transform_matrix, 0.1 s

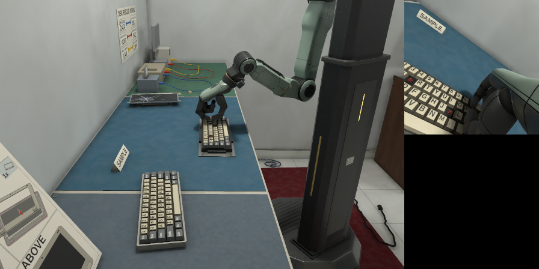R 148 471 34, 0 0 -100, 61 79 0, 0, tips 22 43 128, 25 68 130, 8 51 81, -14 49 73. Base. Camera -861 1119 505, 78 -47 -41, -52 -86 0
matrix: -0.791 0.612 -0.001 0.148 0.612 0.791 0.005 0.471 0.003 0.003 -1.000 0.034; gripper: 0.000; thumb: 0.022 0.043 0.128; index: 0.025 0.068 0.130; middle: 0.008 0.051 0.081; ring: -0.014 0.049 0.073
base: 0.000 0.000 0.000

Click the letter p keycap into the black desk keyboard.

matrix: -0.807 0.591 0.012 0.174 0.591 0.806 0.044 0.466 0.016 0.042 -0.999 0.064; gripper: 0.010; thumb: 0.022 0.035 0.129; index: 0.023 0.077 0.131; middle: 0.008 0.051 0.085; ring: -0.014 0.048 0.079
